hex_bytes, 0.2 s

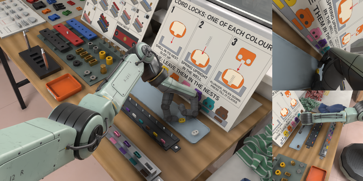R 146 706 580, 10 84 -54, 98 0 19, 12, tips 22 34 128, 23 78 130, 8 52 89, -13 49 79. Base. Camera 713, -1 70 72, 100 1 0

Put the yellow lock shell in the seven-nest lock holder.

800800800800800800F4A8008418007FD7CF80E800800800800800800800800800
